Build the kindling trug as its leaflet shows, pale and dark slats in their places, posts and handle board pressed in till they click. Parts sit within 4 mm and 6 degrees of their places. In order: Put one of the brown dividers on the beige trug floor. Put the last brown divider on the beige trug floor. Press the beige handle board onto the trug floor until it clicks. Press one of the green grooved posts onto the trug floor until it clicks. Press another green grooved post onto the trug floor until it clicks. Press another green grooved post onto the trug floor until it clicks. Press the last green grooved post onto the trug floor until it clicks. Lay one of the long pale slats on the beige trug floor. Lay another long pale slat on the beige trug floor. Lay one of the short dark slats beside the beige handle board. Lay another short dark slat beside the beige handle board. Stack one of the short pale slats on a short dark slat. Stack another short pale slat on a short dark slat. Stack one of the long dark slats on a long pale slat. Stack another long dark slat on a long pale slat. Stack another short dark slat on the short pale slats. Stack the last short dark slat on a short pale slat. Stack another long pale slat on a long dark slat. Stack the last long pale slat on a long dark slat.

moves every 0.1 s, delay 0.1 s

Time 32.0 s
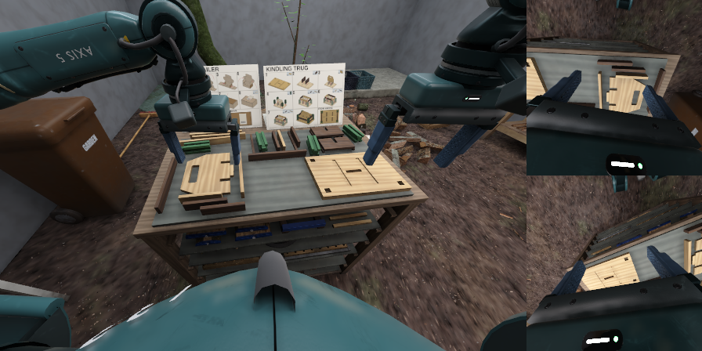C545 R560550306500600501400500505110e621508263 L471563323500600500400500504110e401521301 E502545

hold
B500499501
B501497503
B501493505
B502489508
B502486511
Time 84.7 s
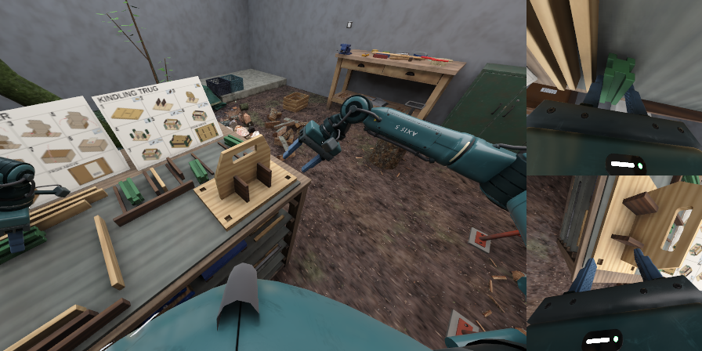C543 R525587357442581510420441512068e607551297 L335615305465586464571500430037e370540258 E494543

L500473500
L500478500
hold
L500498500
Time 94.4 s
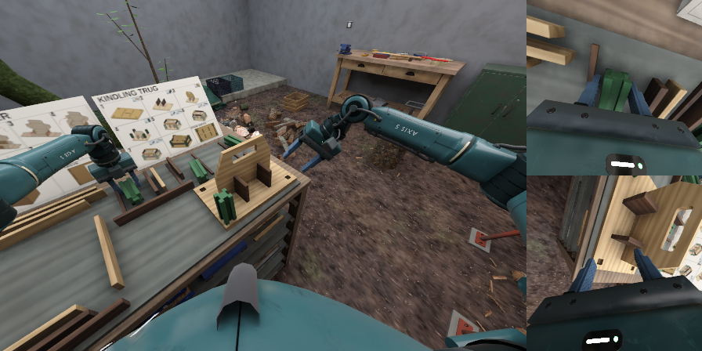C543 R525586357442581510420441512068e607551297 L379621359499600499571502571046e391553287 E494543

L500500500500500500460
L500500500500500500490
L500498500500500500490
L500490500500500500490
L500481500
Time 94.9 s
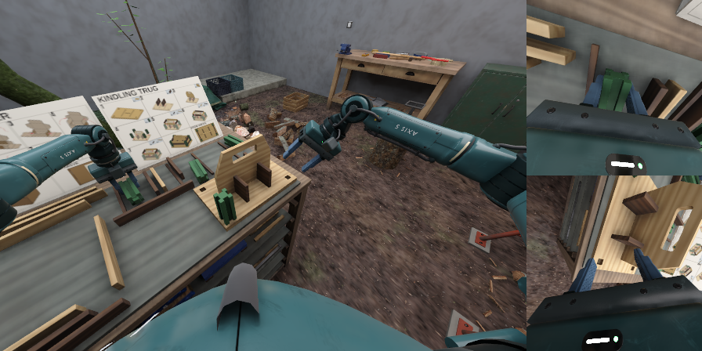C543 R525586357442581510420441512068e607551297 L379620359499600499571502571038e391553287 E494543

L500475500
L500474500
L500483500
hold
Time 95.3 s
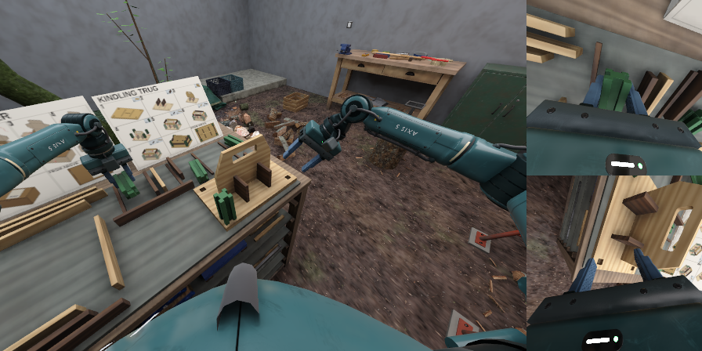C543 R525586357442581510420441512068e607551297 L379611359499600499571501571038e389549286 E494543

hold
hold
R513500511506499496500 L513496501505505498500
R526501523512498492500 L526491503511511496500
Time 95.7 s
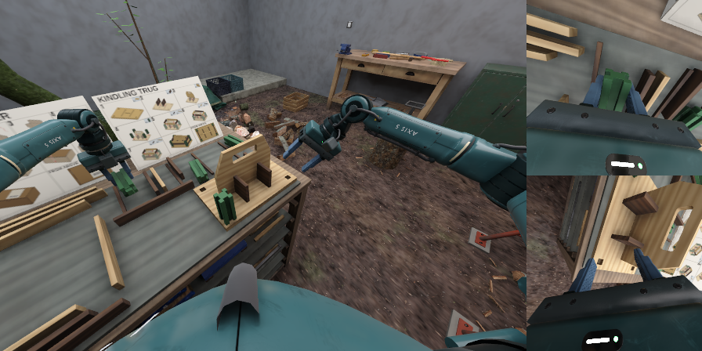C543 R526587358442581510420442511068e607551297 L379609359499600500571501570038e389548286 E494543

R533500529516498489500 L533488503514513495500e479497476
R536500532518497488500 L537488503515515494500
R538500534519497487500 L542486503517517493500
R540500535520498486500 L546485503519518492500
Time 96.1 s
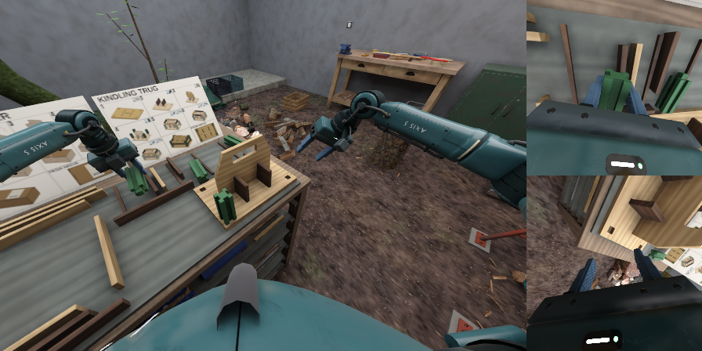C543 R541587371456585529411455495068e609549296 L394604361509597521584481551038e381548277 E494543

R539499535520498486500 L547484503519518492500
R539499536520497486500 L547483502518518493500
R538499535519497487500 L544484502517517493500
R536498532518498488500 L540486502516516493500
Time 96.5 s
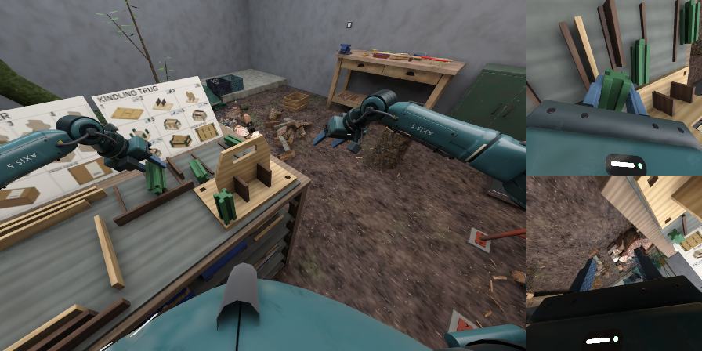C543 R558586386472580553404479482068e612548294 L415597362528586542590462519038e376550269 E494543

R532497528516498489500 L536487502515514494500
R526498523513499491500 L530488501513511495500
R515499513508500495500 L517493500507507497500
L505498500
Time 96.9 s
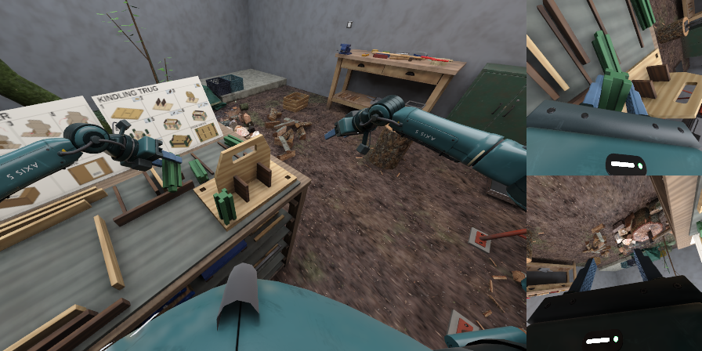C543 R571585398482571568403498477068e613549292 L429592363543574552588453493038e375552266 E494543

hold
hold
B500500501
B501498507
R500500500 B502494517
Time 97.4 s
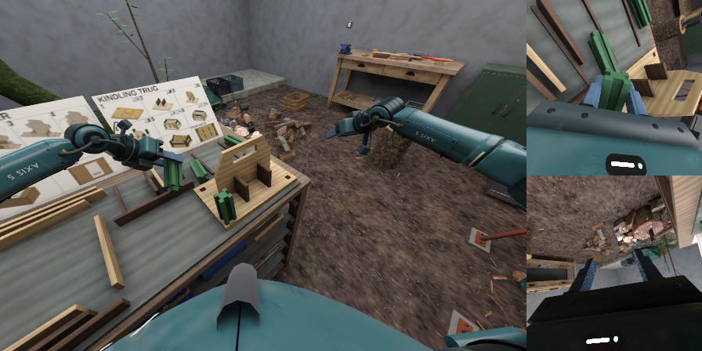C543 R571585398483570569403498477068e613550293 L430592363544573551588453492038e375553266 E494543

B504489530
B506486542
B508483553
B509480561
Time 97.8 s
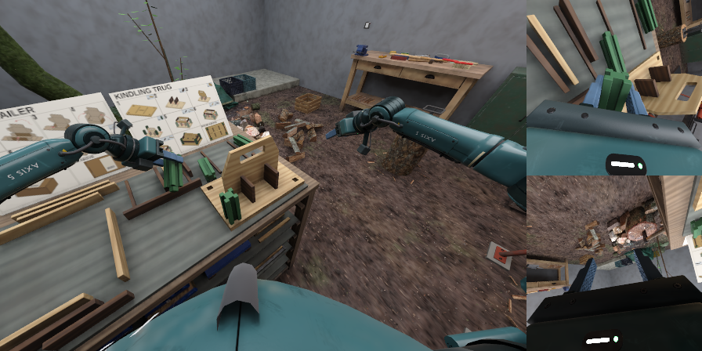C543 R571585398483570569403498477068e613550292 L430592363544573552588453492038e375553266 E494543

B509478568
B510476572
B511475575
B511476575
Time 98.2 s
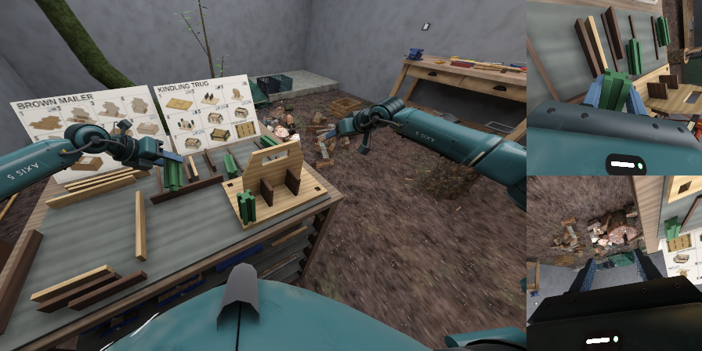C543 R571585398483570569403498477068e613550292 L430592363544573552588453492038e375553266 E494543

B511477573
B510478569
B509479563
B507482554
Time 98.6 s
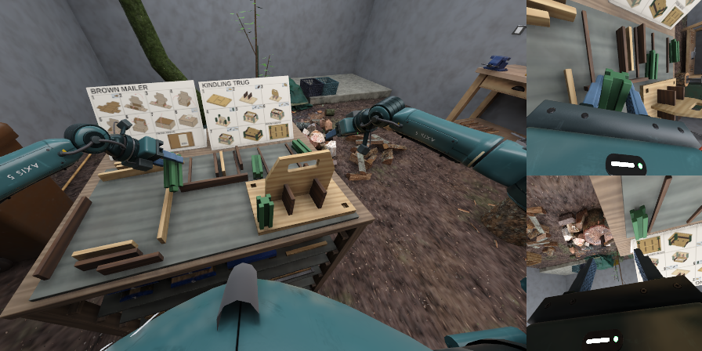C543 R571585398483570569403498477068e612550295 L430592363544573552588453492038e375553264 E494543

B506485545
B505489534
B503493522
B501497509
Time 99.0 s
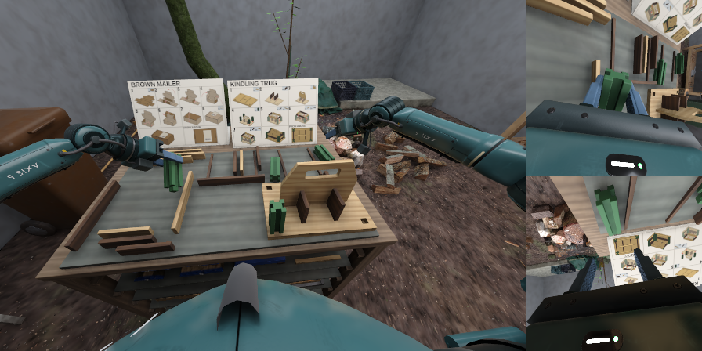C543 R571585398483570569403498477068e613550292 L430592363544573552588453492038e375553266 E494543

hold
hold
hold
hold
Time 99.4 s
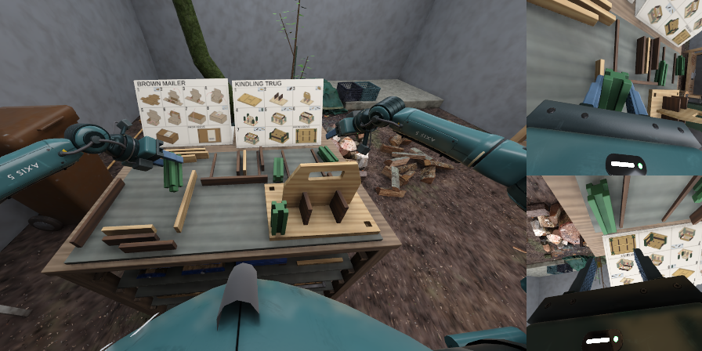C543 R571585398483570569403498477068e613550292 L430592363544573551588453492038e375553266 E494543

R505517497500501500484 L516499500505505498500
R509534495500503500500 L532498500511511496500
R511540495499503500500 L542498500515515495500
R509534495499502500500 L546498499516516493500
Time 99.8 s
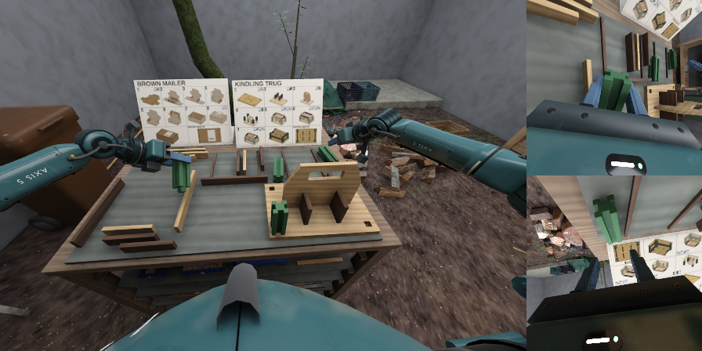C543 R574595397485570569402498480052e614552291 L439592363553566554584451477038e375555267 E494543

R505519497 L550498498518517493500
R502506499 L552497498519519493500
R500500500 L554497498519519492500
L554497498520519492500
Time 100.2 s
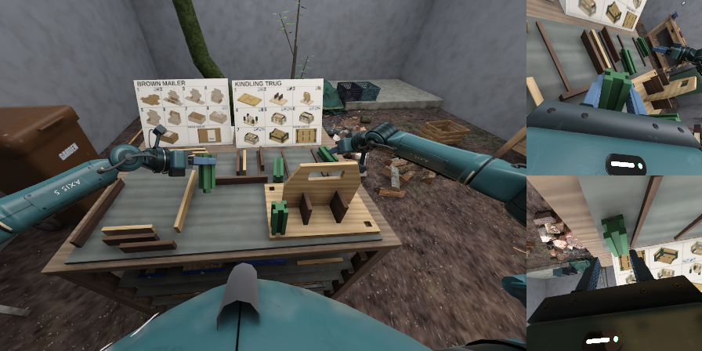C543 R576602396486571569402498481052e614555290 L461591362574545551568454443038e380564270 E494543

L554497497520519493500
L554497496520519493500
L553497495520519493500
L552498495520519493500
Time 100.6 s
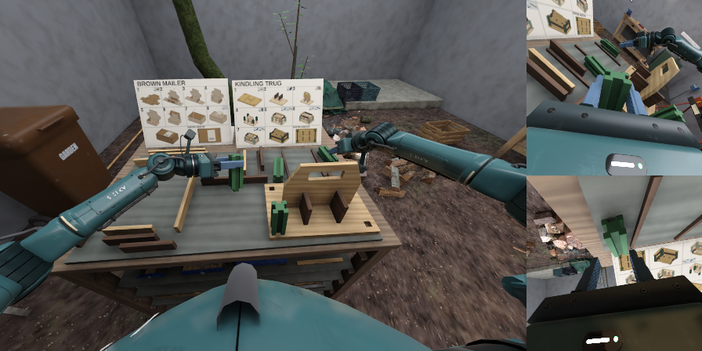C543 R576602396486571569402498481052e614555289 L485590360591522537542468415038e394580276 E494543

L549498495519518493500
L545499495518517494500
L540499496516515495500
L534499496513512496500
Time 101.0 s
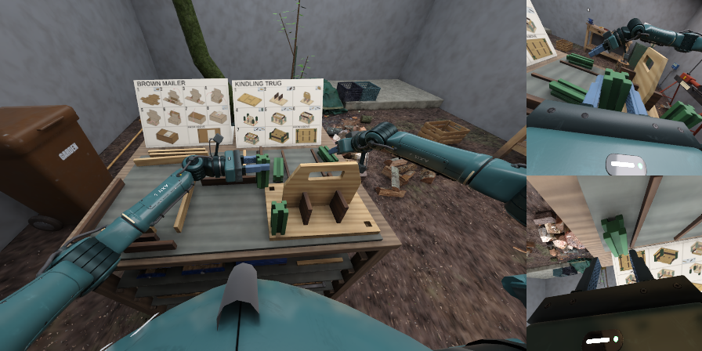C543 R576602396486571569402498481052e614555289 L506589358599504514514491401038e415590283 E494543

L520499498507506498500
L506499499502502499500
hold
hold
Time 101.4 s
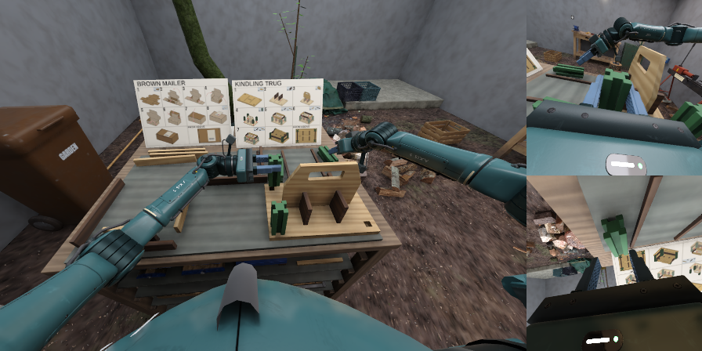C543 R576602396486571569402498481052e614555290 L513589357600500505505499400038e426590287 E494543

R495503501501499500500 L496504499
R490507501 L493506498
R492509501500499500500 L495506498
R497509501 L498505499
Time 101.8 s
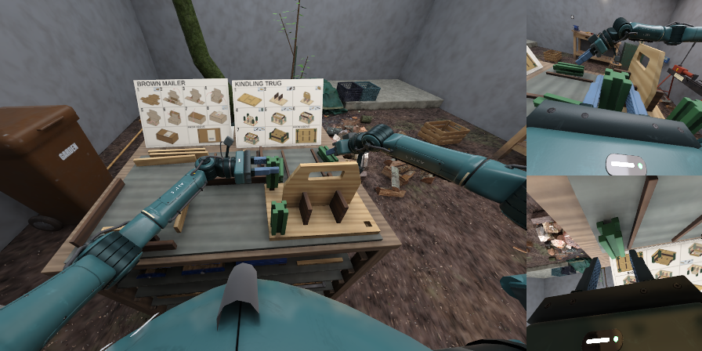C543 R573604396485570570402498480052e613556290 L511591356600500506506499400038e425591286 E494543

R500514500 L500506500501500501500
R500519500 L501507500
R500520500 L500508500500500500500
R500517500 L500511500
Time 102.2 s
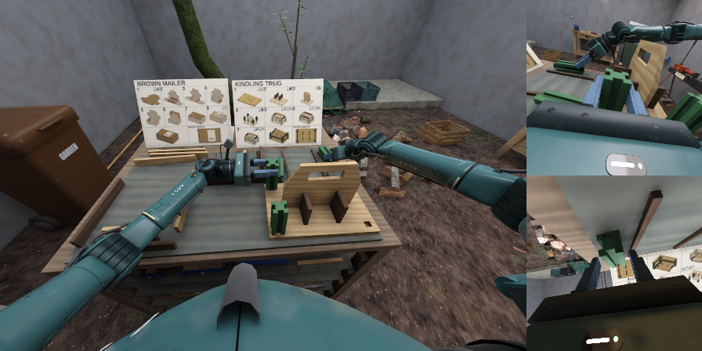C543 R573610396485570569402498480052e612558291 L511593357600501506506500400038e425591286 E494543

R501510500 L501516500
L500520500
L499523500
L499524500
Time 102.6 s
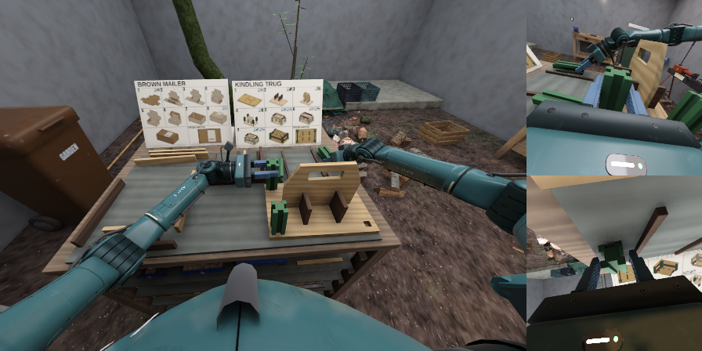C543 R573614396485570570402498480052e611560292 L512594357600499505505501400038e426592286 E494543

hold
hold
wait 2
R500501502
hold
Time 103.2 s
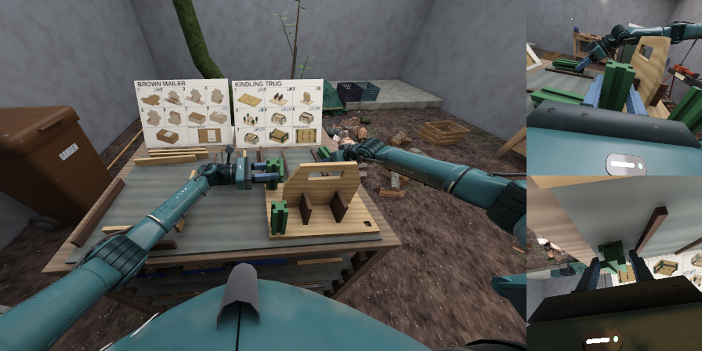C543 R573614396485570570402498480052e611560291 L512596357600498505505500400038e427593286 E494543

R499502502
L498514500
hold
hold
L498508500
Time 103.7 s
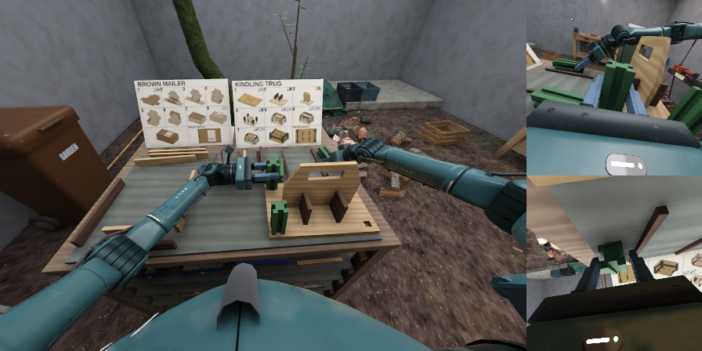C543 R573614397485570570402498480052e611560292 L512596357600498505505500400038e427593286 E494543

L498502500
L498497500499500501500
L498493500
R500499500 L500490500500500498500
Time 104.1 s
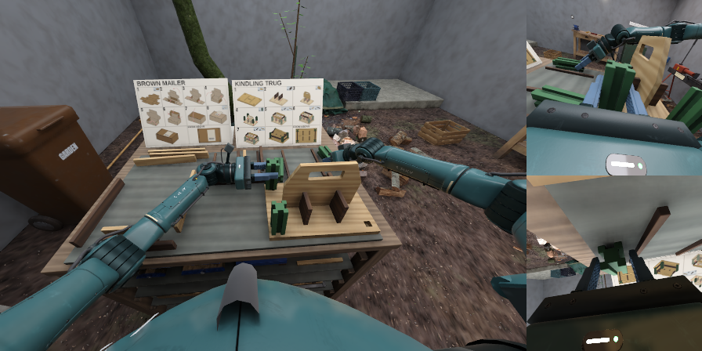C543 R573614396485570569402498480052e611560291 L511595356600500505505500400038e426592285 E494543

L502492500500499496500
L501495500
L500498500
hold
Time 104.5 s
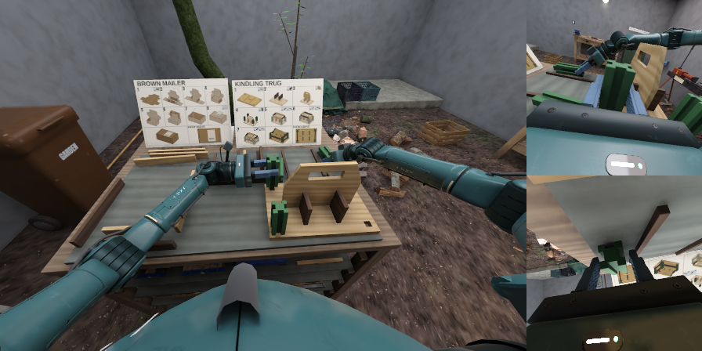C543 R573614397485570569402498480052e611560291 L512593357600496506506499400038e426593285 E494543

hold
L501505500
L502509500501501499500
L501510499
L500509500500500500500
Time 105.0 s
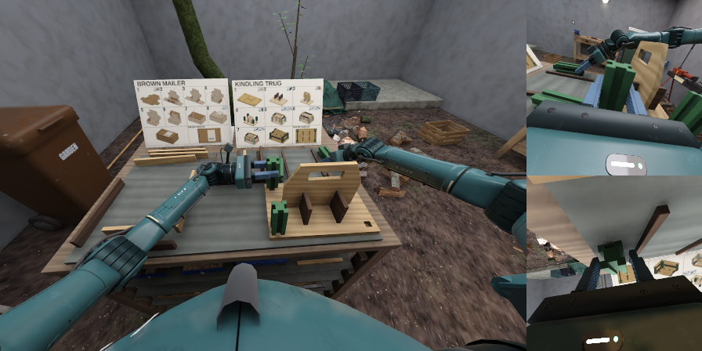C543 R573614397485570569402498480052e611560291 L512595357600496506506500400038e428593285 E494543

L500509500
L500510500
L500510500
L500510500
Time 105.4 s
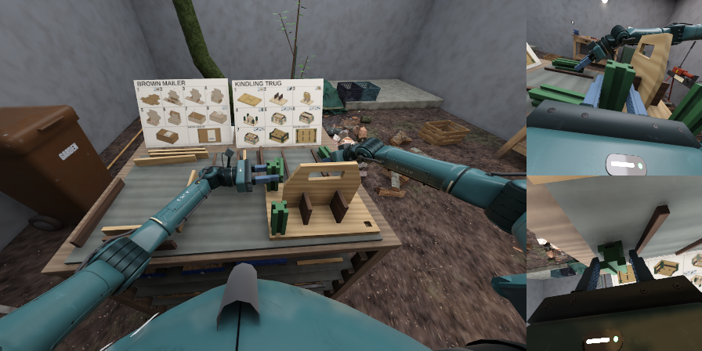C543 R573614397485570569402498480052e611560291 L512599357600495506506500400038e429594285 E494543

L500512500
L500516500
hold
L500515500
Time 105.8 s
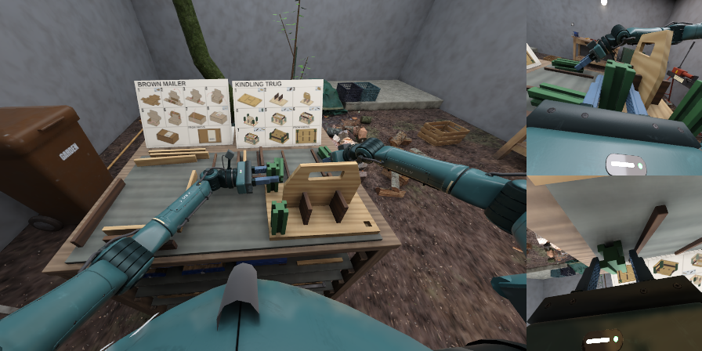C543 R573614397485570570402498480052e611560292 L512600357600494505505500400038e431594285 E494543

hold
hold
R500501501500500500460
R500501501500500500460
R501501501500500500460
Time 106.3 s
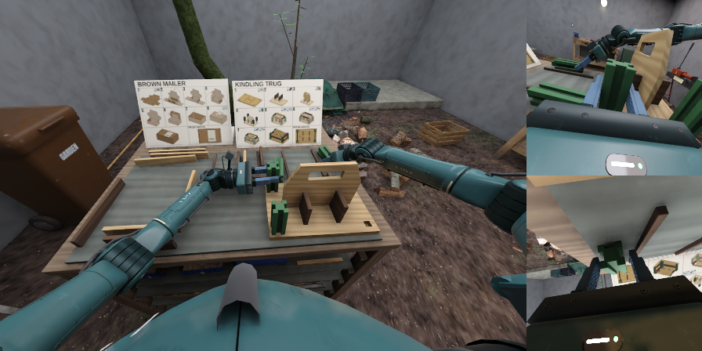C543 R573614397485570570402498480047e611560292 L512600357600493505505500400038e431594285 E494543

R501501501500500500462
hold
hold
R500496502 L500510500
R500487502 L500503500
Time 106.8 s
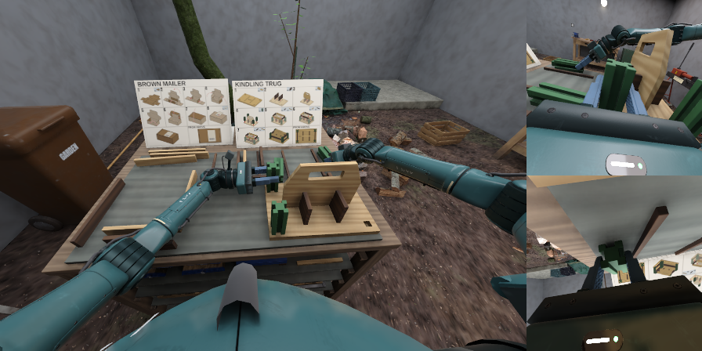C543 R573614397485570570402499480037e611560292 L512600357600493505505500400038e431594285 E494543

R500478501 L500499500
R500473500
R500477500 L500498500
R500489500
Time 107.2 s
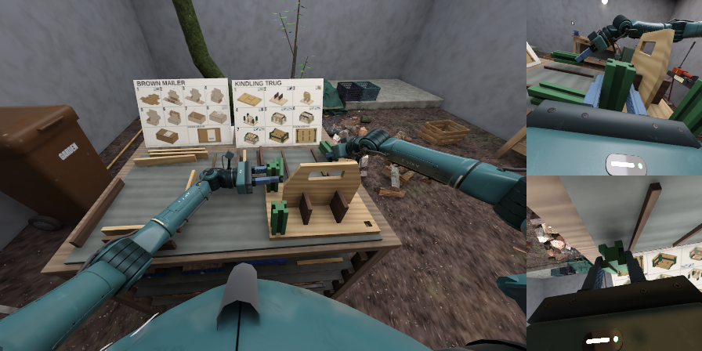C543 R573605396485570570402499480037e613557291 L512600356600495506506500400038e430594284 E494543

hold
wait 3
R500500499
R500499498
hold
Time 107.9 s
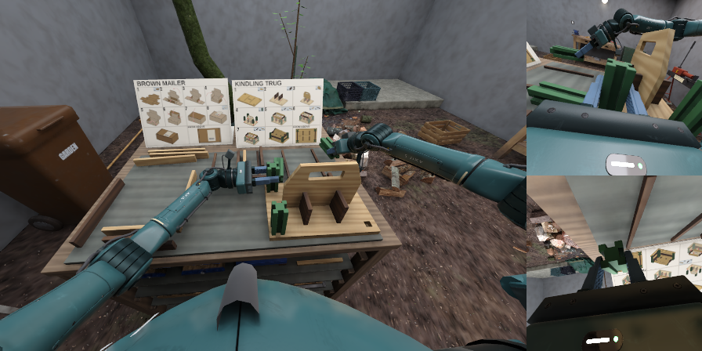C543 R573603396485570570402499480037e613556290 L512600356600495506506500400038e429594284 E494543

hold
R500500500
hold
L499499500500500500510
L499499500500500500508
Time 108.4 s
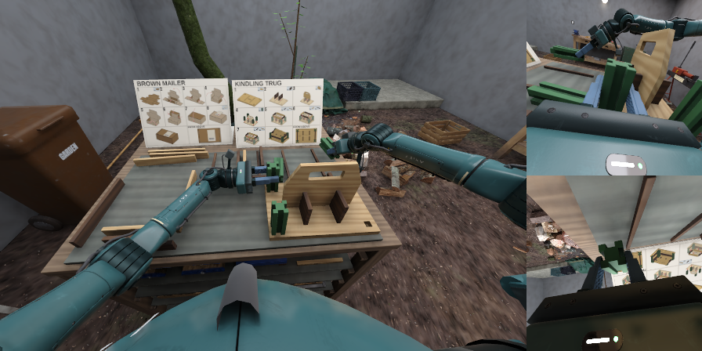C543 R573603396485570570402499480037e613556290 L512600356600495506506500400038e429594284 E494543

L500501499500500501500
hold
R500497499497503502500 L500495499
R501493497493507505500 L500480499
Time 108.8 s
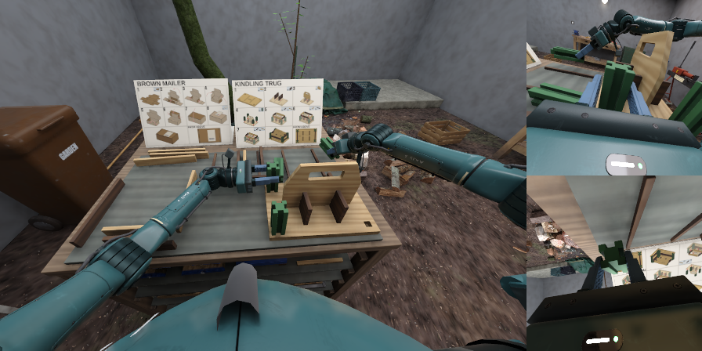C543 R573603396485571569402498480037e613556290 L512599356600495506506500400046e429594285 E494543

R501488496489511508500 L498467499500500502500
R501486494486514510500 L495460498500500506500
R501486493484516512500 L484467493499500511500
R501485491483517513500 L467486485499500516500
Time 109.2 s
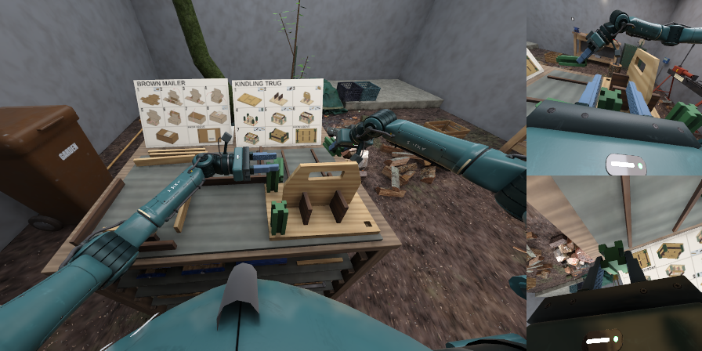C543 R573597393485582556402480504037e611552294 L509583355600505506506500400046e419588287 E494543

R502483488481518514500 L454501479498500519500
R501482485479520515500 L450508477498500521500
R502483483479521516500 L450511477499501521500
R503486480478521516500 L450513477499501521500e459472482
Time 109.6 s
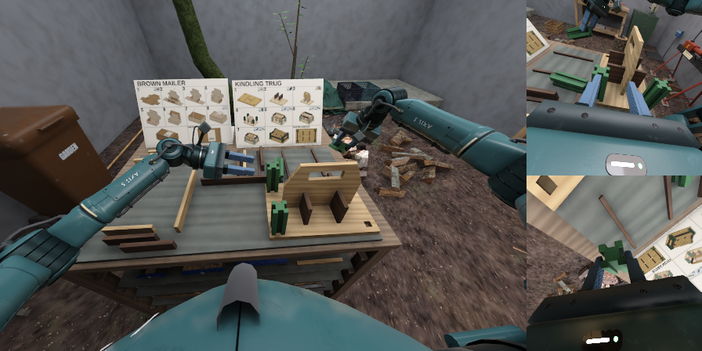C543 R574590387478591534415465540037e608548297 L488585346594534506506500400046e397578280 E494543

R503488477477522516500 L449514477498500521500
R503491475477522516500 L448513478498500521500
R503495475478522516500 L448513478498501521500
R504498475478521516500 L448512478498501521500
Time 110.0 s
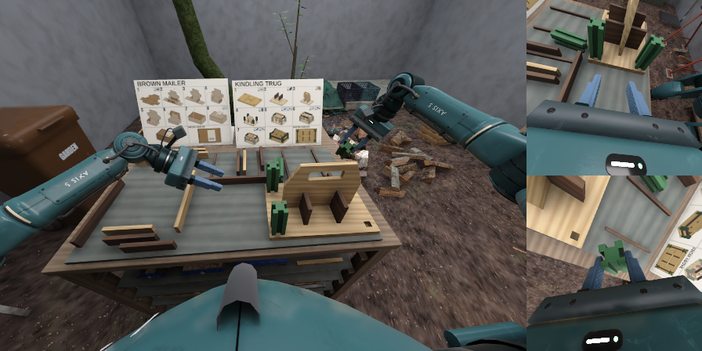C543 R575586376462592511444467576037e608547297 L465591336578562505507500400046e382567271 E494543

R503499476479520516500 L448512478498500521500
R502499478480519515500 L447512478498500522500
R502500480482518513500 L447512478498500522500
R502500482484516511500 L447511478498500521500
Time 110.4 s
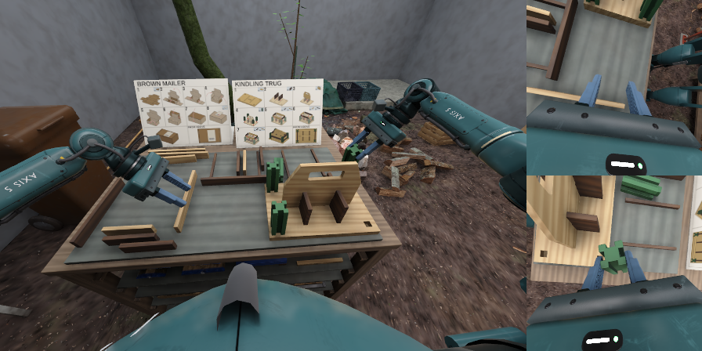C543 R576586367444583499471481594037e611549294 L444595328557582504507499400046e375560264 E494543

R501502485485514511500 L446510477498501521500
R501504488487512510500 L446510477498501521500
R501504492491509507500 L447510478498500521500
R500501496496504503500 L448510479499500521500
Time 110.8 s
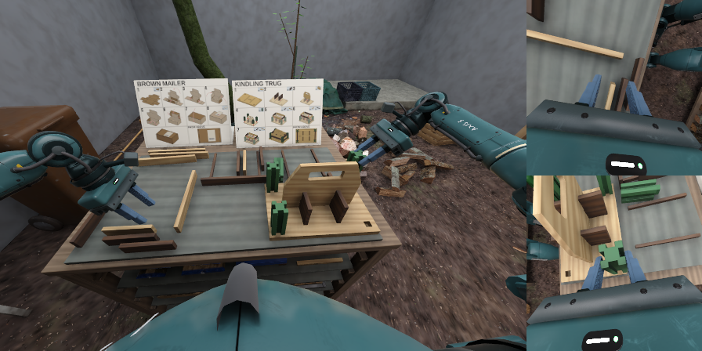C543 R576587361432573495492499600037e615552289 L421600318529596501507499400046e369553253 E494543

L452508480499500519500
L458507482498500516500
L471505488499500512500
L487502495
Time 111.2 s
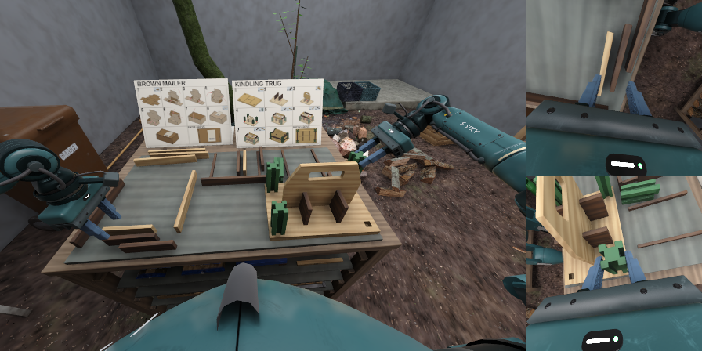C543 R576587361430572495494501600037e615553288 L401603309503600500507499400046e366549244 E494543

L497500499
hold
R500500500
R500501500
R500504499501501502500
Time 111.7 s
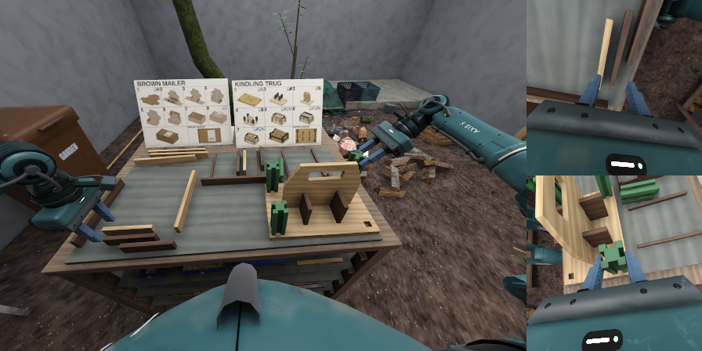C543 R576587361430572495494501600037e615553288 L399603309500600500507500400046e366548242 E494543

R500505498
R501504499501500502500
R501505500
R500507500500500500500
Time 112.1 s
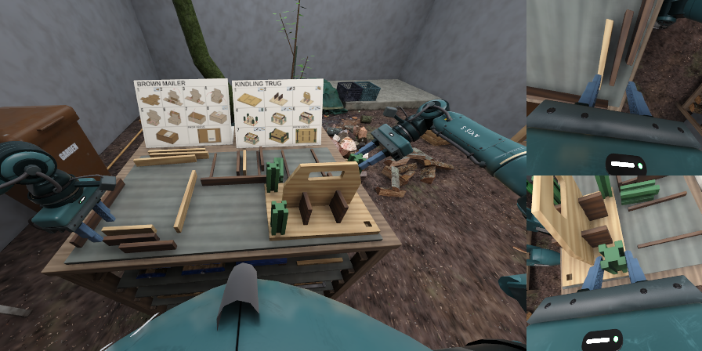C543 R576589360429570497495499600037e616554287 L399603309500600500507500400046e366548242 E494543

R500508500
R500509500
R500510500
R500511500
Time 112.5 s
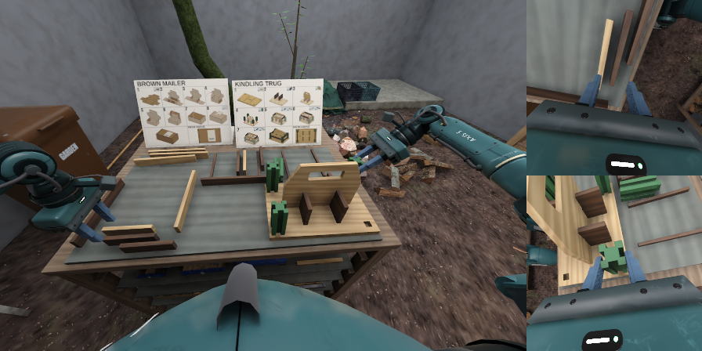C543 R576593360429570497495499600037e616555287 L399603309500600500507500400046e366548242 E494543

R500511500
R500515500
R500516500 L500501501499500500500
hold
